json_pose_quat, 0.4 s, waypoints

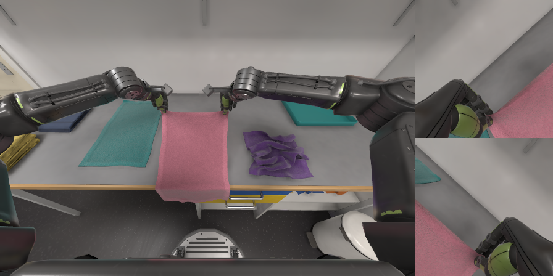R 580 -71 983, 13 2 -99, 98 14 13, 0, tips 16 33 124, 21 48 125, 4 49 126, -13 47 122, -28 49 109. L 581 181 986, 14 -3 -99, -98 15 -14, 0, tips 16 -37 124, 22 -50 125, 4 -49 126, -12 -47 122, -27 -50 110. Base. Head 0 49. Camera 102 0 1346, 66 0 -75, 0 -100 0
{"right": {"position": [0.580, -0.071, 0.983], "rotation": [0.042, 0.654, 0.754, 0.052], "gripper": 0.000, "thumb": [0.016, 0.033, 0.124], "index": [0.021, 0.048, 0.125], "middle": [0.004, 0.049, 0.126], "ring": [-0.013, 0.047, 0.122], "little": [-0.028, 0.049, 0.109]}, "left": {"position": [0.581, 0.181, 0.986], "rotation": [0.045, -0.651, 0.756, -0.056], "gripper": 0.000, "thumb": [0.016, -0.037, 0.124], "index": [0.022, -0.050, 0.125], "middle": [0.004, -0.049, 0.126], "ring": [-0.012, -0.047, 0.122], "little": [-0.027, -0.050, 0.110]}, "base": [0.000, 0.000, 0.000], "head": [-0.001, 0.849]}

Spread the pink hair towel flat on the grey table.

{"right": {"position": [0.622, -0.071, 0.944], "rotation": [0.045, 0.661, 0.747, 0.058], "thumb": [0.022, 0.077, 0.099], "index": [0.018, 0.023, 0.111], "middle": [0.005, 0.035, 0.118], "little": [-0.027, 0.050, 0.109]}, "left": {"position": [0.624, 0.181, 0.945], "rotation": [0.046, -0.658, 0.749, -0.057], "thumb": [0.021, -0.080, 0.098], "index": [0.018, -0.024, 0.111], "middle": [0.005, -0.034, 0.117], "ring": [-0.012, -0.048, 0.122], "little": [-0.027, -0.049, 0.110]}, "head": [0.001, 0.849]}
